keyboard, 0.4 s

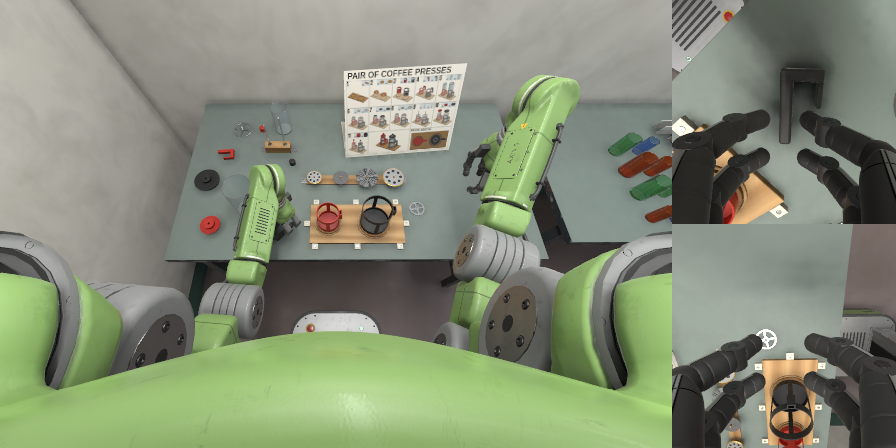R 374 592 391, 0 100 0, 1 0 -100, 34, tips 19 -25 147, 18 25 147, -18 25 147, -18 -25 147. L -169 796 356, 0 100 0, -76 0 65, 23, tips 19 20 147, 18 -19 147, -18 -20 147, -18 20 147. Base. Head 0 66. Camera 852, 0 91 41, 100 0 0

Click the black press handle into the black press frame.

L> a1 f36 w1
